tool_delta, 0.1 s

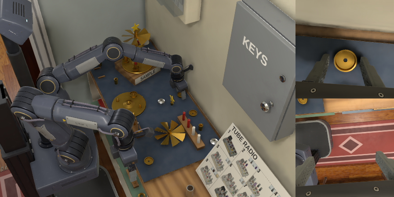R -101 1048 678, 0 100 0, 40 0 -92, 110. L 139 1358 1313, 16 99 7, 40 0 -92, 55. Base. Camera 1386, -2 73 69, 100 3 0

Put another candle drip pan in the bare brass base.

R500500500500500500500 L500500501500500500500
